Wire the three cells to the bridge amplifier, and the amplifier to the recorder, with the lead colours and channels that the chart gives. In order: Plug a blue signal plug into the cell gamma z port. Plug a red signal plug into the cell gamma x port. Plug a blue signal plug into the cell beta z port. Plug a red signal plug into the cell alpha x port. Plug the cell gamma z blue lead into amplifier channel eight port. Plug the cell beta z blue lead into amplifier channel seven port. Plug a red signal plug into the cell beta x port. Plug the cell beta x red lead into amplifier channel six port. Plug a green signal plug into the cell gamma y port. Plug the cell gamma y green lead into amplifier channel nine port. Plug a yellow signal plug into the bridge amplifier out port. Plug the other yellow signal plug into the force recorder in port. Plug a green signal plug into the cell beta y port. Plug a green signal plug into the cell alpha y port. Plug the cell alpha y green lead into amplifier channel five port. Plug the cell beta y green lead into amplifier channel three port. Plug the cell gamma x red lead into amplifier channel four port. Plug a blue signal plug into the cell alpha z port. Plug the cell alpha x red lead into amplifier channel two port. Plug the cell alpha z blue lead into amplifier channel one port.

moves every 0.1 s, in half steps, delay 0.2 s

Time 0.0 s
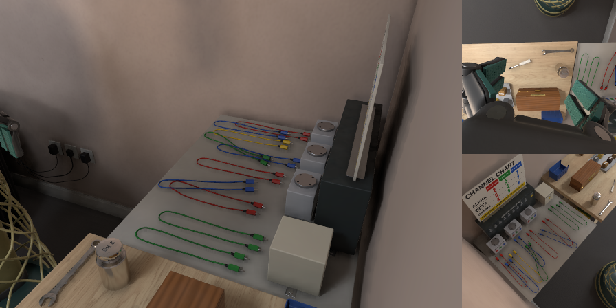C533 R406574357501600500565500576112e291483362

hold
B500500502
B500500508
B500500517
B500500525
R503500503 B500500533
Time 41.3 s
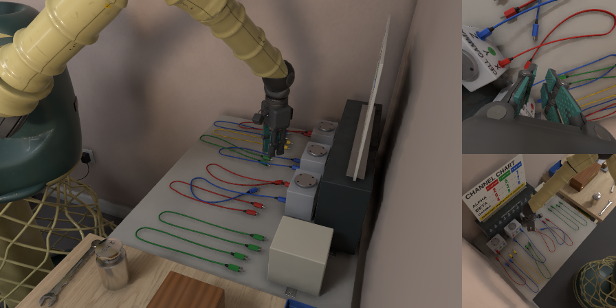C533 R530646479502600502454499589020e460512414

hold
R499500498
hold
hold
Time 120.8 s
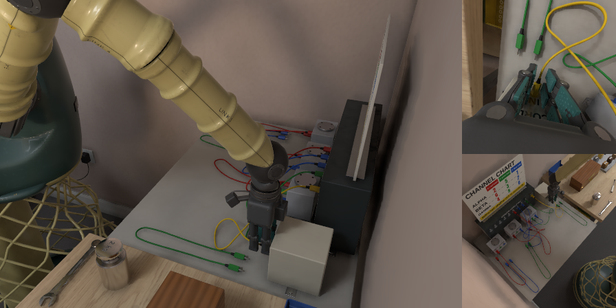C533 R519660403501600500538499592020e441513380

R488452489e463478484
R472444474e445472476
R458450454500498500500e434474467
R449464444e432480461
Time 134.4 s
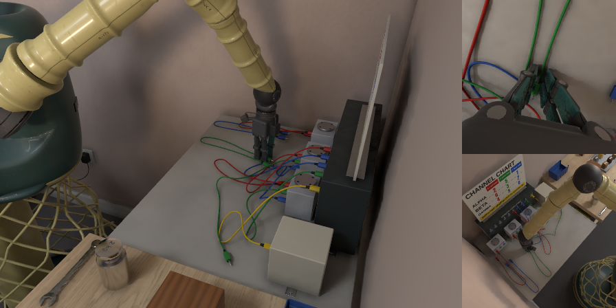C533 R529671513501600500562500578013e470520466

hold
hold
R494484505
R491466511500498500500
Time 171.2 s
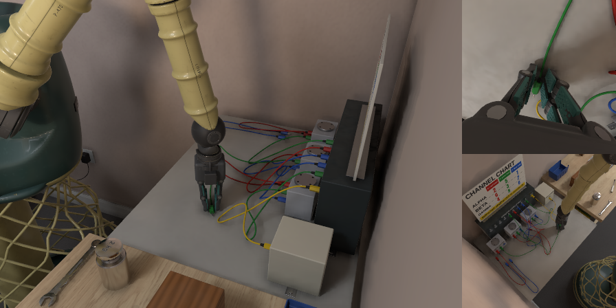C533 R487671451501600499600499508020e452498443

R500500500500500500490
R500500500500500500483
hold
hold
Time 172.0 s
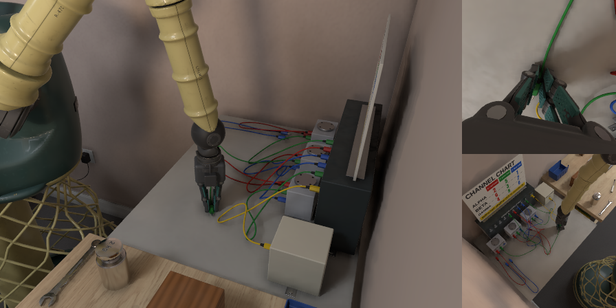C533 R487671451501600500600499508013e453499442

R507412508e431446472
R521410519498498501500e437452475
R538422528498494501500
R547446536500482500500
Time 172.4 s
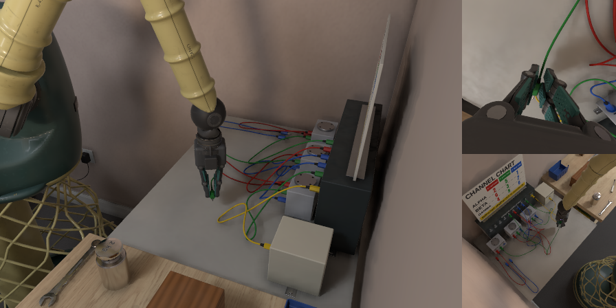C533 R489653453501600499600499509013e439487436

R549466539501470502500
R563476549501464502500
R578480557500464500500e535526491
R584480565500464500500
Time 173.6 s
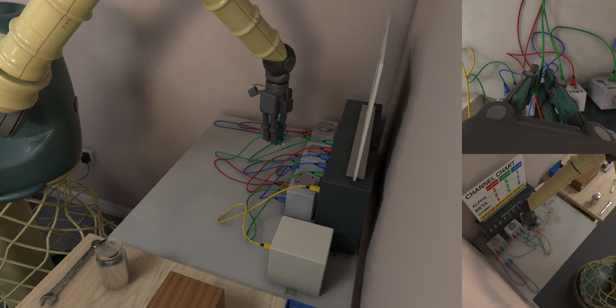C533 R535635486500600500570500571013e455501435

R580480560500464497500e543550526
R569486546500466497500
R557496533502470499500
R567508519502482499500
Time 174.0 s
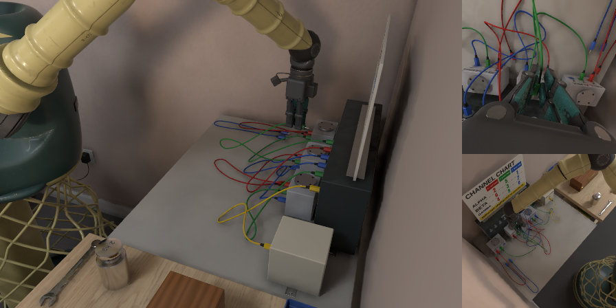C533 R552630499500600500549500587013e465512440

R579522509
R565526499
R542522493e523538502
R518508493500500497500e512518495
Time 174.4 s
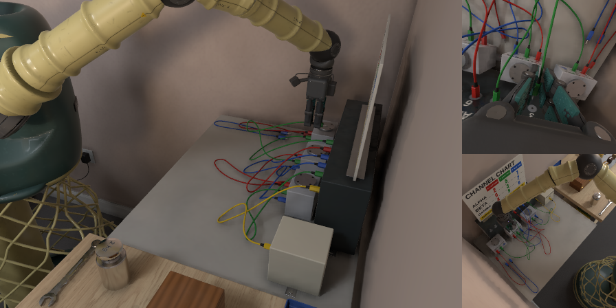C533 R569634502500600500539500592013e475526446

R505500496
hold
hold
hold
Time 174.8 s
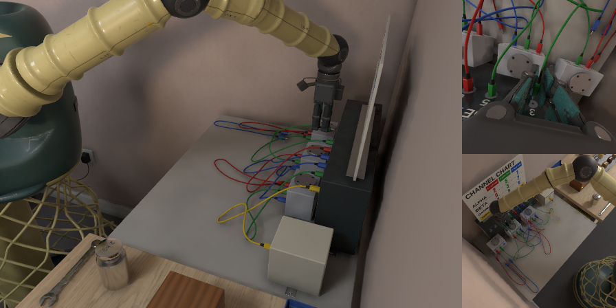C533 R571635501501600500539499592013e476528445

hold
hold
hold
R503500500
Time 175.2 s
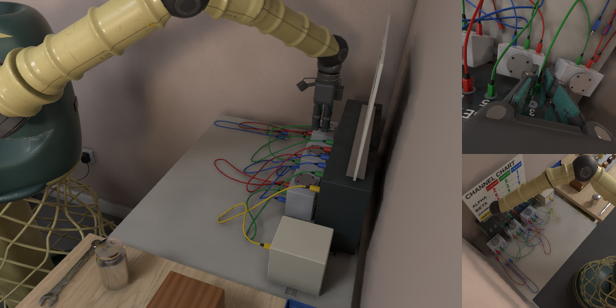C533 R571635501501600500539499592013e476528445

R507498499
R510498499
R511498501
R510498499
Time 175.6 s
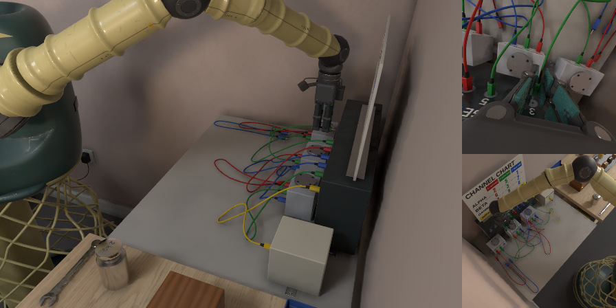C533 R572635501501600500539499592013e477529445

R509498498
R510500497499500498500
R510500497
R510500497
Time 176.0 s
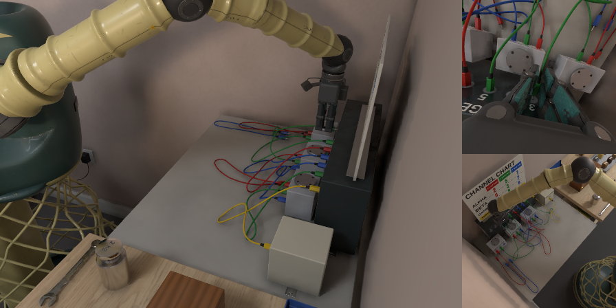C533 R574635501501600500539499592013e477530446

R512500495
R513500494
R512500495
R515500495
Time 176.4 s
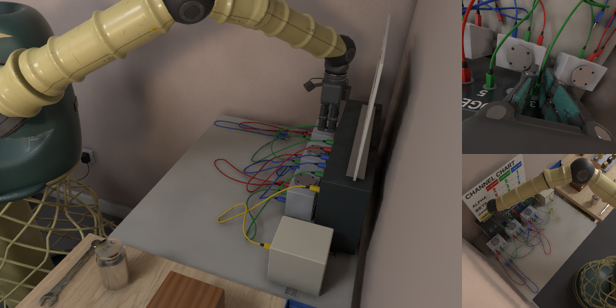C533 R576635500501600500539500592013e478532447

R518500493
R518500493
hold
R506500498
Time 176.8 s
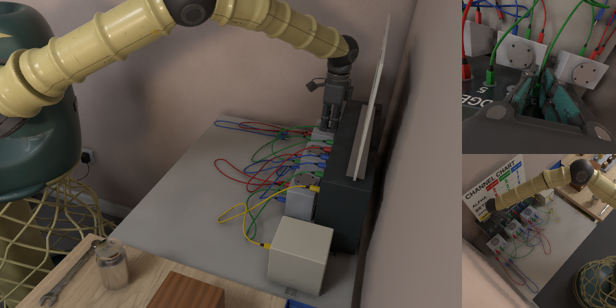C533 R577635500500600500539500592013e479533447

R502500499
R498500501
hold
hold
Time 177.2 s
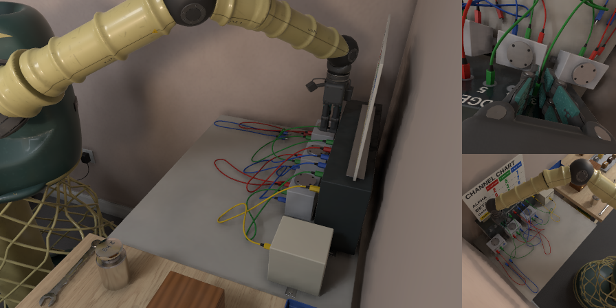C533 R577635500501600500538499592013e479533447

R497498500500500500510
R497498500500500500507
hold
hold
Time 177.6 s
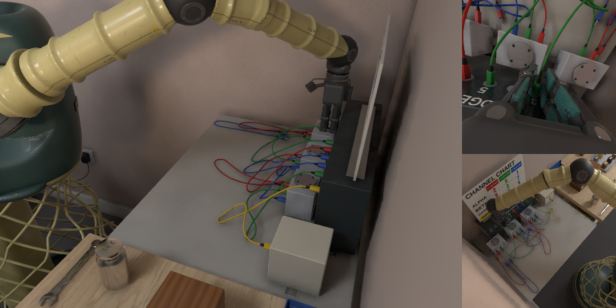C533 R577635499501600500538499592023e478532447

R501496502
R500480500
R492464497
R466456485
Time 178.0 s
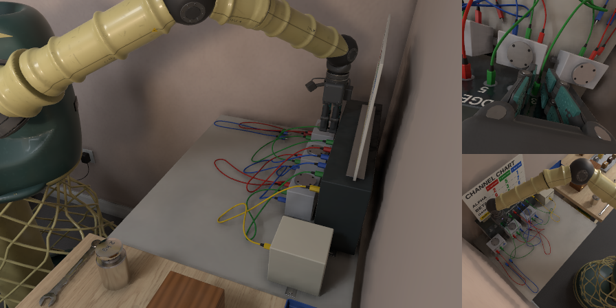C533 R577634500501600500538500592020e478532447

R437464472500502500500e464442455
R416484461500504500500e456436443
R407508456498504501500e455440444
R403518454500504503500e456446446
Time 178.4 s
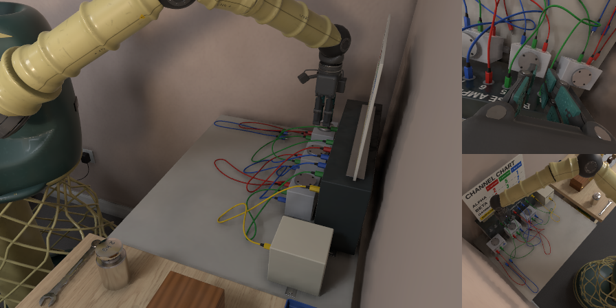C533 R568627496502600500539499592020e473523442

R401520456500504503500e454450450
R402518453498504501500e454452452
R400518454498504501500e452456457
R400518454500506503500e452458459
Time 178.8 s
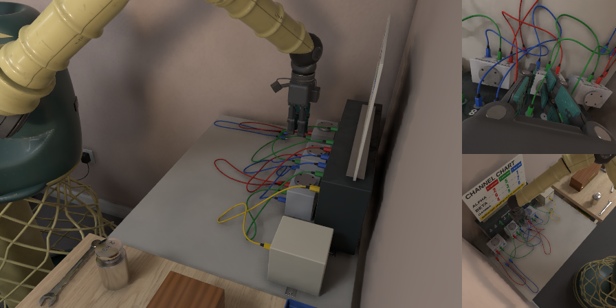C533 R548630486502600500542499591020e463511430

R406522454e456464464
R419536461500504503500e472478477
R436552471e491494489
R466552485e506506500
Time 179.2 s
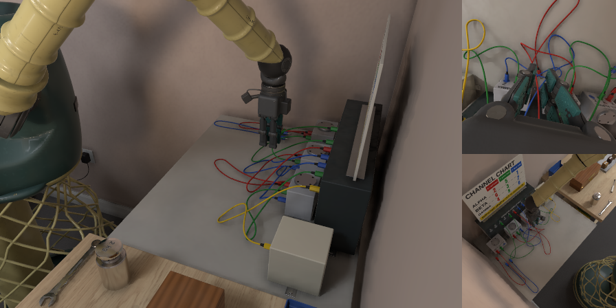C533 R525636476501600500545499589020e452501421

R489540496500500500500e514512507
R499522498
hold
hold
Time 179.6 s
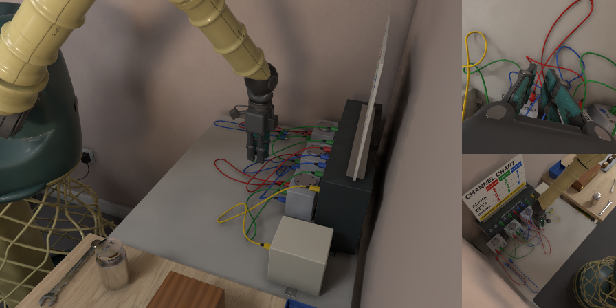C533 R521645474501600500546499589020e453503421

hold
R488510508
R475524514500500500496
R457540521
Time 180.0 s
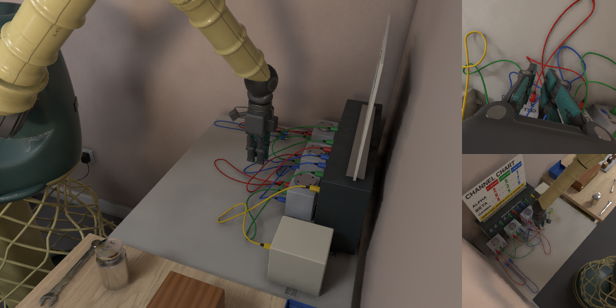C533 R520646474501600500546499589020e453503422

R447552527500500500495
R447564527e520510551
R456572522e529520552
R474570512e531528542
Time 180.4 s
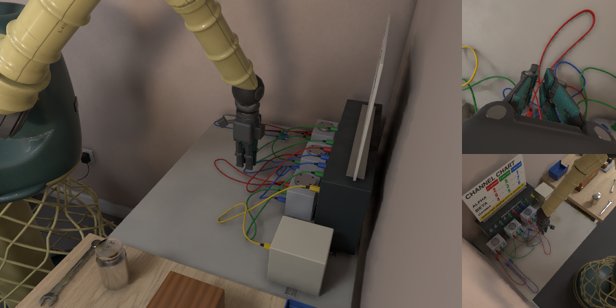C533 R510657479501600500546500589014e456503431

R493556504e528528529
R500538500e520522517
R500524500e515516511
R498512501e507508505
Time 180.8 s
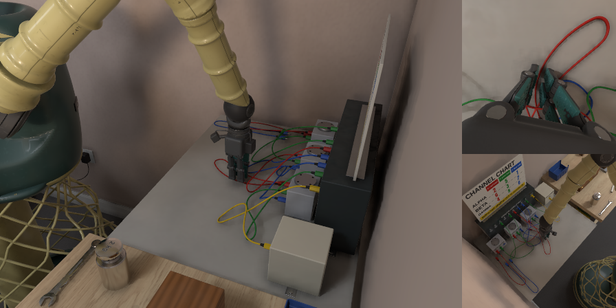C533 R507669480501600500546500589014e461508437

hold
hold
R500500500500500500486
hold
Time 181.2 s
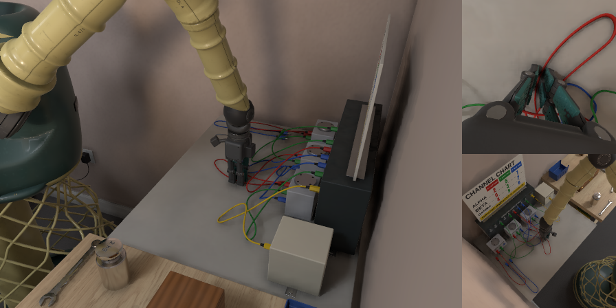C533 R507671481501600500546499589014e463510439

hold
hold
hold
hold
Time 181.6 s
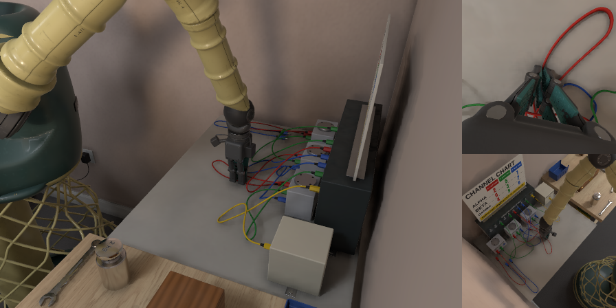C533 R507671481501600500546500589003e463510439

R488488505
R478480508
R467480510
R459486514
R455492515
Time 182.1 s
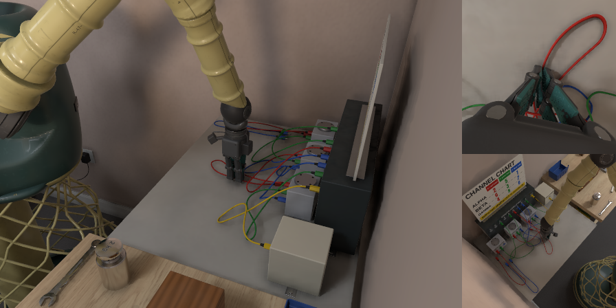C533 R504669482501600500546499589003e461508440

R452496515
R451498516
R449500517e486486530
R451500516e485486529
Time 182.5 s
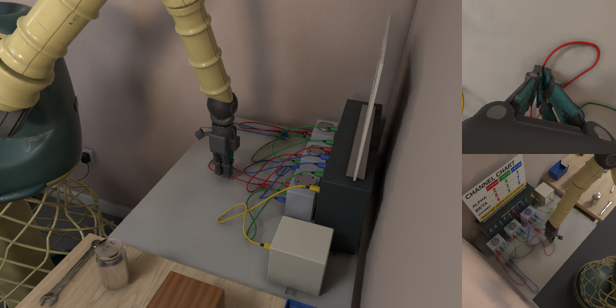C533 R493667485501600500546499589003e456502448

R451498516e483486533
R451498516e482486534
R449500517e482486537
R451500516e482488537
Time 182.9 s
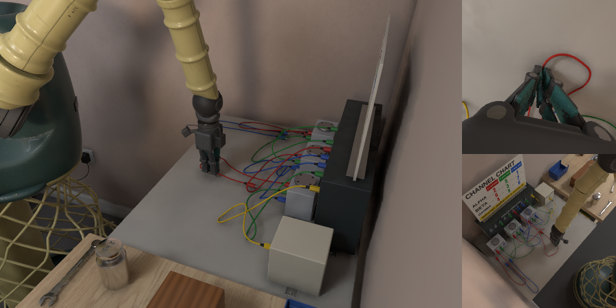C533 R484667489501600500546499589003e453499453

R452498515e480488538
R452500515e482490537
R456506514498502501500
R471516509498504501500
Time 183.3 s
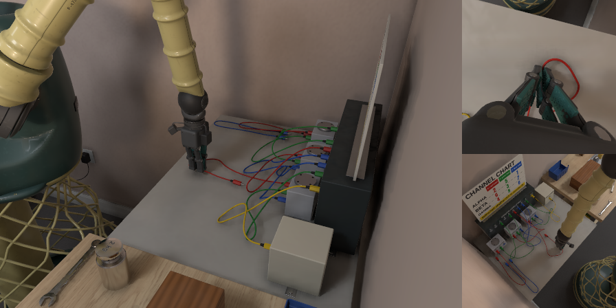C533 R472667493501600500546499589003e448495464

R485522507501506502500
R494516502501506502500
hold
hold
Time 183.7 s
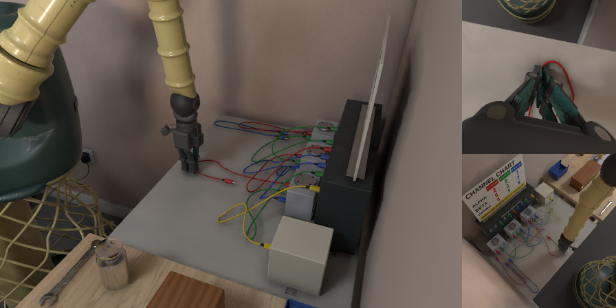C533 R468671494501600500549500587003e448497470

hold
hold
hold
R500500500500500500517
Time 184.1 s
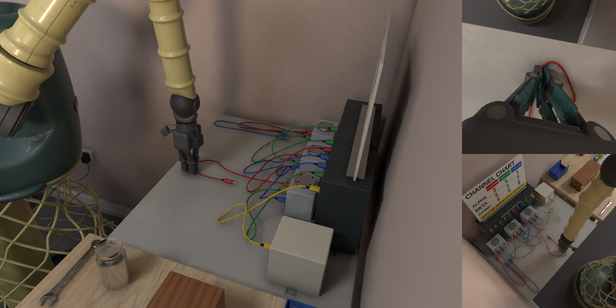C533 R468671494501600500550500587003e448497471

hold
hold
hold
R502490499
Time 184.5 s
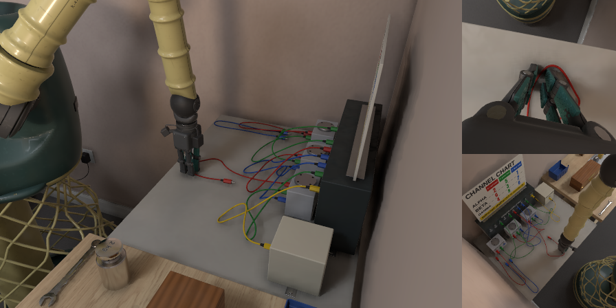C533 R468671494501600500550500587021e448497471

R504472499
R523458490500498500500
R551454477500494500500
R576454466500492500500e507494388
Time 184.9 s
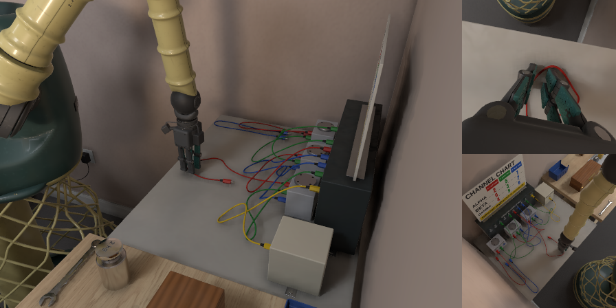C533 R469667494501600500549500587020e447495468

R588456461500492500500e510502383
R591456462500492500500e510510392
R591456462499492498500e508514401
R589456463499490498500e507516415
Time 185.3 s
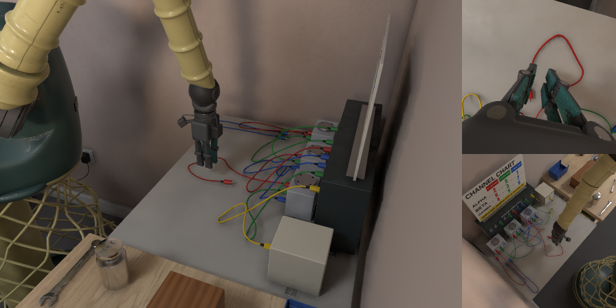C533 R485657486500600500544500590020e447494446

R587458463499492498500e504516428
R573466469500494500500e504514446
R553476479500494500500e503510466
R529486488e501504483
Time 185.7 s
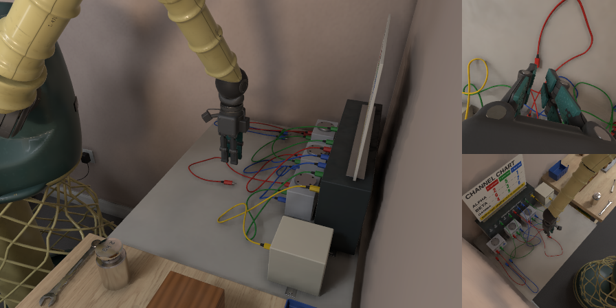C533 R504648477501600500539500592020e449497426

R510494497e499500496
Re498498501
hold
hold
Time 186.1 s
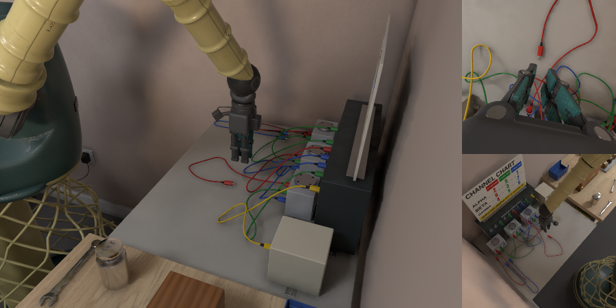C533 R509645475500600500537500593020e449499420

R489510502499496498500
R474522507499492498500
R455538509500486500500
R443552510500482500500e514508522
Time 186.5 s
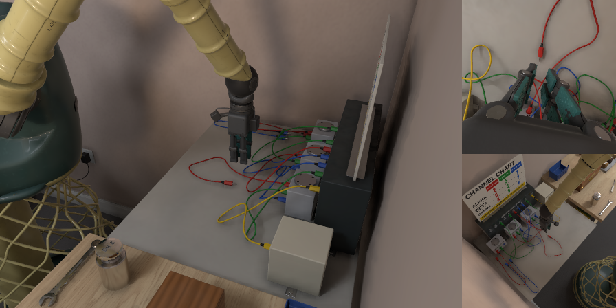C533 R507647475501600499535500594020e449499421

R444568508500484500500
R455574509500488500500
R474568507500492500500
R490556503
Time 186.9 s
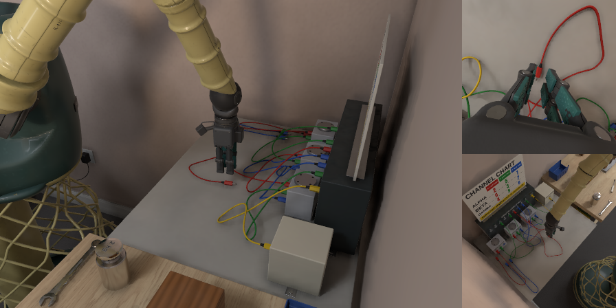C533 R497659477501600499524500597020e452500427

R499538498
R502524499e517516504
R500512500e510510497
Re502502499
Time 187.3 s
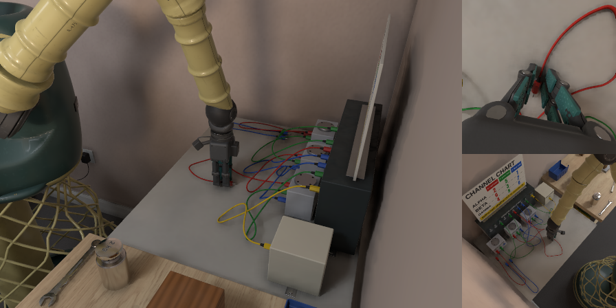C533 R495671478501600499522500598020e459506436

hold
R498500501
R498500501500500500480
hold
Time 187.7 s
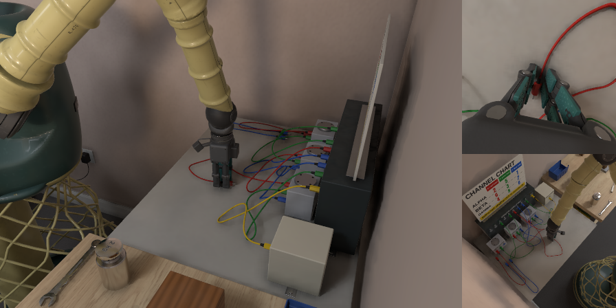C533 R495671478501600500522500598020e460506436

hold
hold
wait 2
R501482502
R504462502
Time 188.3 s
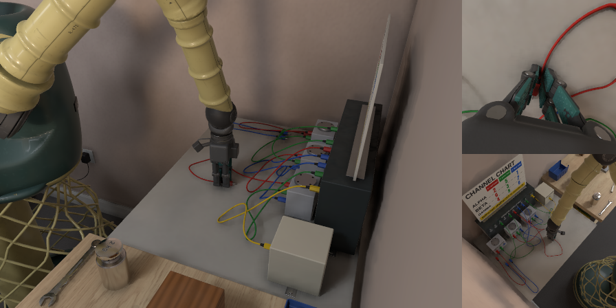C533 R495671478501600500522500598013e460506436

R515438505
R529426509
R554428517500504500500
R574440521500508500500e498504467
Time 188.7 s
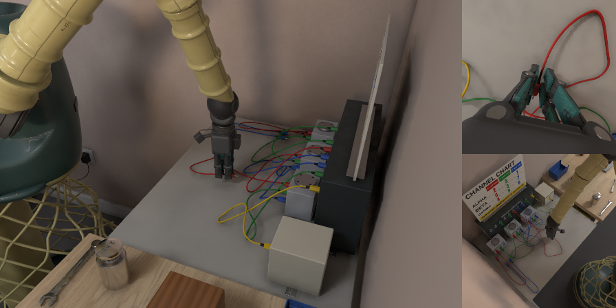C533 R498659479501600500522500598013e454501429

R583448526500508500500
R589452527500508500500
R587452528500508500500
R587452528502508499500e520518504
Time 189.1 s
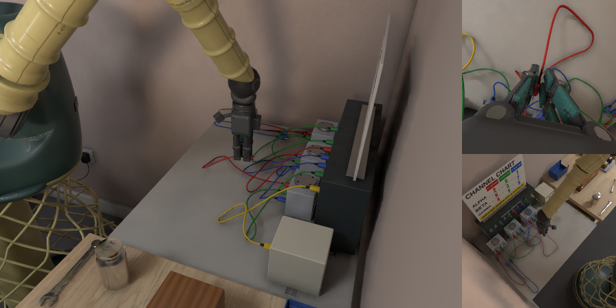C533 R512649483501600500526500596013e454502425

R587452528502506499500e522520507
R587452525500506500500e521520516
R587452528499508498500e522522523
R587456528499508498500
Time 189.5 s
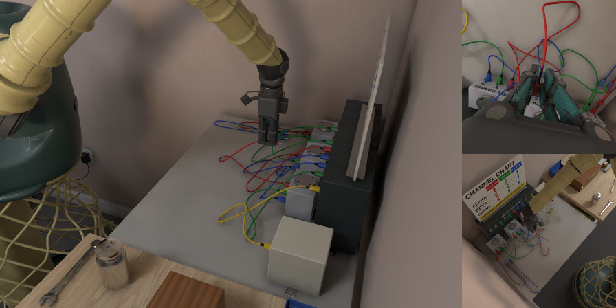C533 R534637489500600500532500595013e460507428

R592464524502508499500
R594478514500506497500
R589504503500504497500
R580526495e543556516
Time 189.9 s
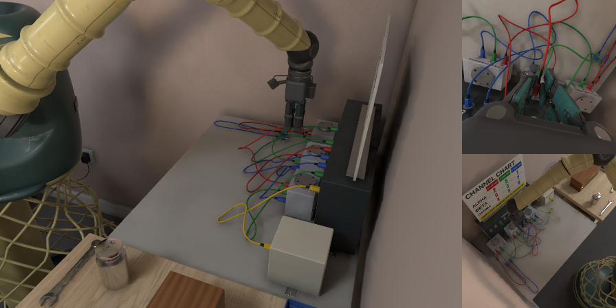C533 R551629493500600500537500593013e464512432

R557532490e534550505
R535526489
R513514494
hold
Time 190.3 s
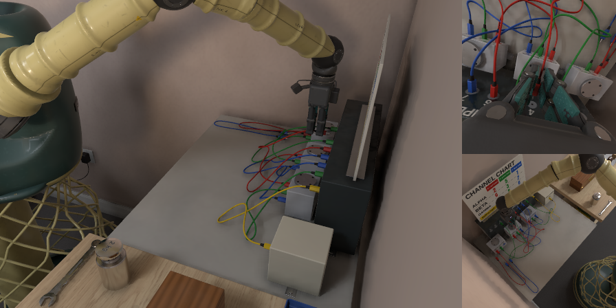C533 R566634491501600500538500592013e473524436

hold
hold
hold
R503500500
